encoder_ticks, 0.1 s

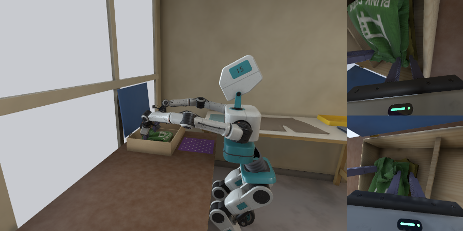R joints 101 14 -110 39 -47 63 19, 704 -78 82, 26 49 -83, 2 -87 -50, 28. L joints 105 13 -123 40 -33 59 16, 704 80 82, 27 -49 -83, 1 86 -50, 28. Torso joints 204. Base. Camera 173 1303 631, 24 -93 -27, -97 -25 0
3199,2211,800,2489,1514,2764,2267,28,3247,2198,649,2502,1673,2722,2228,28,204,0,0,2048

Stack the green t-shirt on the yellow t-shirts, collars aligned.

3201,2215,801,2493,1513,2766,2267,28,3248,2200,650,2501,1673,2726,2227,28,204,0,0,2048
